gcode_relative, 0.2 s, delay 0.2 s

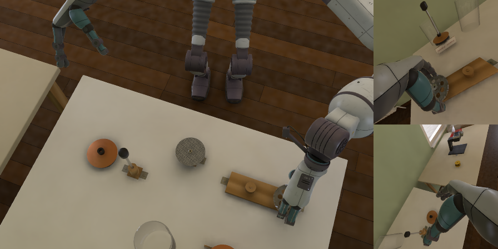R 584 -364 1140, 75 32 -58, 7 -91 -42, 119, tips 21 -14 152, 30 130 154, 6 130 155. L 855 244 871, 1 0 -100, -97 26 -1, 87, tips 22 -5 153, 30 -112 155, 6 -111 155. Base. Camera 1139 17 2011, -40 -8 -92, -11 99 -4

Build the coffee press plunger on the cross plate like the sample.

T2 G91 G1 X-11.1 Y-28.2 Z15.4 A0.0 B0.0 C0.0 S71.8
